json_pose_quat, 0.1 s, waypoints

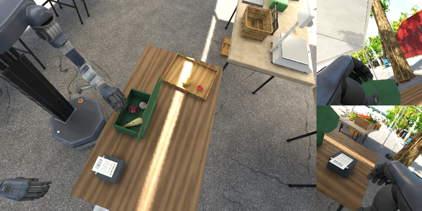R 441 -449 188, 29 25 -92, 93 13 33, 62, tips 15 8 125, 21 86 126, 4 85 125, -12 86 122, -27 88 109. L 610 -28 278, 72 -42 -55, -58 6 -81, 34, tips 15 -23 124, 21 -72 125, 4 -73 125, -12 -73 122, -28 -75 109. Base. Camera 873 -285 1015, -10 43 -90, 93 37 7
{"right": {"position": [0.441, -0.449, 0.188], "rotation": [0.033, 0.630, 0.751, 0.194], "gripper": 0.062, "thumb": [0.015, 0.008, 0.125], "index": [0.021, 0.086, 0.126], "middle": [0.004, 0.085, 0.125], "ring": [-0.012, 0.086, 0.122], "little": [-0.027, 0.088, 0.109]}, "left": {"position": [0.610, -0.028, 0.278], "rotation": [0.186, -0.529, 0.704, -0.436], "gripper": 0.034, "thumb": [0.015, -0.023, 0.124], "index": [0.021, -0.072, 0.125], "middle": [0.004, -0.073, 0.125], "ring": [-0.012, -0.073, 0.122], "little": [-0.028, -0.075, 0.109]}, "base": [0.000, 0.000, 0.000]}

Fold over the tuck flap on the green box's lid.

{"right": {"rotation": [0.035, 0.628, 0.753, 0.194]}, "left": {"position": [0.665, 0.025, 0.362], "rotation": [0.115, -0.541, 0.753, -0.358], "gripper": 0.029, "thumb": [0.015, -0.028, 0.124], "index": [0.021, -0.069, 0.125], "middle": [0.004, -0.070, 0.125], "ring": [-0.013, -0.072, 0.122], "little": [-0.028, -0.073, 0.109]}, "base": [0.000, -0.001, 0.001]}
